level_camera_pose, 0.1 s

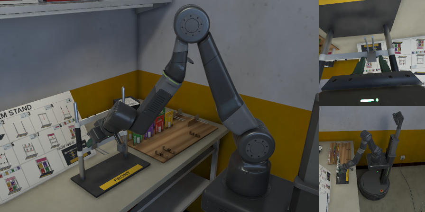R -237 560 989, -53 71 47, -66 0 -75, 40. Base. Camera 708, 0 38 92, 100 -1 0
R441640497447571547434500425040 B500500500

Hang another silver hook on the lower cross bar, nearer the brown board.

R441640497447571546434500425040
